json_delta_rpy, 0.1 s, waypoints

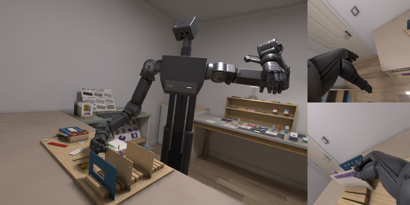R 538 -226 110, 41 90 -17, 91 -42 0, 1, tips 13 32 105, 20 45 106, 6 45 106, -8 33 56, -18 33 50. L 395 361 419, 0 0 -100, -100 0 0, 81, tips 13 10 103, 18 -89 104, 3 -90 105, -11 -90 102, -24 -88 86. Base. Camera 1102 124 400, -95 -27 -12, -29 95 10

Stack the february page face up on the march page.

{"right": {"position": {"x": -1.0, "y": -4.4, "z": 5.9}, "rotation": {"roll": -0.2, "pitch": 0.7, "yaw": 0.1}, "grip": 0.00, "thumb": {"thumb_x": 6.0, "thumb_y": 37.8, "thumb_z": -25.1}, "index": {"index_x": -4.6, "index_y": -17.6, "index_z": -10.1}, "middle": {"middle_x": -2.5, "middle_y": -18.8, "middle_z": -12.6}, "ring": {"ring_x": 0.0, "ring_y": 0.0, "ring_z": -3.0}, "little": {"little_x": 0.0, "little_y": 0.0, "little_z": -1.5}}, "left": {"position": {"x": 0.2, "y": 0.2, "z": -0.2}}, "base": {"forward": 0.3, "left": 0.6, "turn_left": 0.0}}
